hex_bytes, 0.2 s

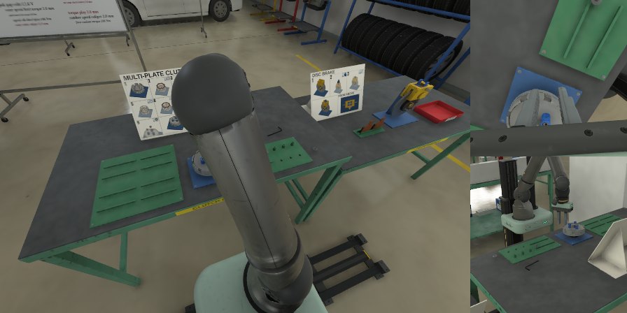R -23 505 530, 0 100 0, 73 0 -68, 27. Base. Camera 625, 0 75 66, 100 0 0

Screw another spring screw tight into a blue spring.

8C689581980680131EC1E800800800
